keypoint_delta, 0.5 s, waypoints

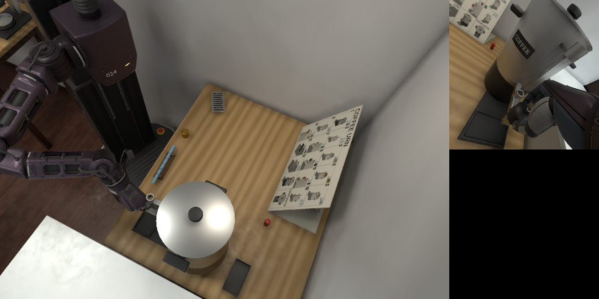R -211 969 311, 0 100 0, 75 0 -67, 17, tips 11 19 104, 13 59 105, 6 38 53, -9 36 47, -18 35 43. Base. Camera 1152, 4 88 47, 100 -5 0

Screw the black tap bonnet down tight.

R499500499512499491487499508t510534486i505467486m500500500r500500500l500500500 B500500500
